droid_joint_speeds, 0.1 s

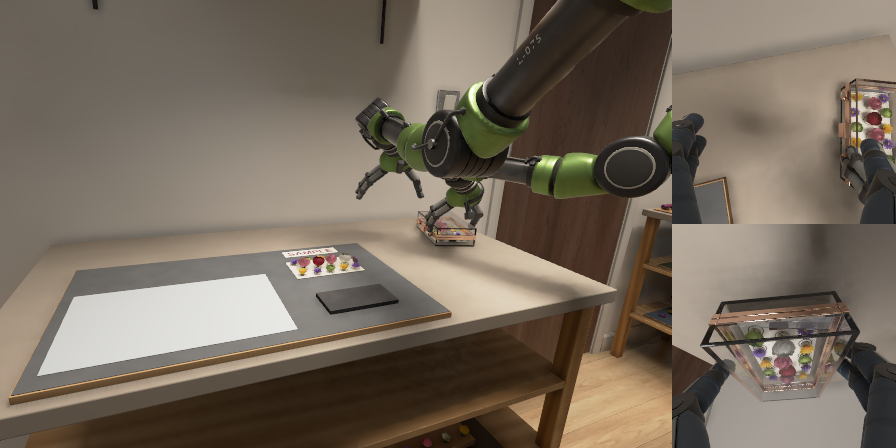R joints -25 36 56 -49 -98 -41, 716 -64 49, 51 -14 -85, 27 96 0, 104, tips 0 -61 146, 12 60 147, -12 60 147. L joints -3 42 59 45 -86 70, 788 95 124, 45 -12 -89, -27 -96 0, 126, tips 0 86 139, 12 -85 140, -12 -85 140. Torso joints 627. Base. Camera -140 607 337, 90 -35 -28, -35 -94 4

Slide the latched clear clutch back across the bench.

[0.00, 0.01, -0.02, 0.00, 0.01, 0.01, 0.34, 0.000, 0.000, 0.000, 0.000, 0.000, 0.000, 0.000, 0.000, 0.000, 0.00, 0.01, -0.02, 0.00, 0.00, -0.01, 0.00, 0.000, 0.000, 0.000, 0.000, 0.000, 0.000, 0.000, 0.000, 0.000, 0.000, 0.000, 0.000, 0.00]
